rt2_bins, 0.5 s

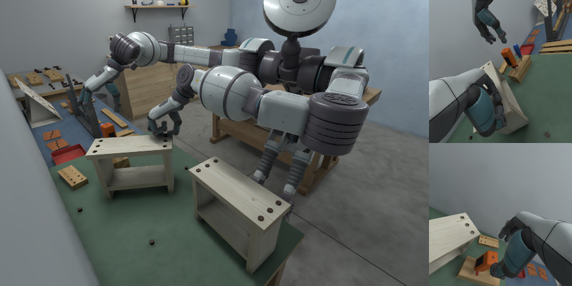R 706 -488 295, 4 -8 -100, 95 -30 6, 70, tips 21 13 153, 30 103 155, 6 103 155. L 603 -253 215, 0 1 -100, -74 68 0, 2, tips 24 -41 133, 27 -71 135, 9 -55 81. Base. Camera 1047 360 646, -65 -54 -53, -64 77 0

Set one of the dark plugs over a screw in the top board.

0 128 128 128 128 128 128 105 128 128 128 128 128 128 128 128 128 128 128 128 128 128 128 238 127 135 129 127 121 129 128 128 128 128 128 128
